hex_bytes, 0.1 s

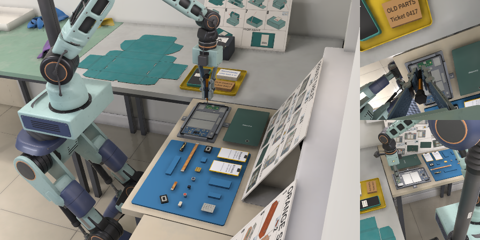R 42 794 1312, -4 100 -8, 90 0 -44, 11. Base. Camera 1642, -4 57 82, 100 8 0

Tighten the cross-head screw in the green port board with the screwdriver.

7FE7F17FF7C07FB55FF47800800800
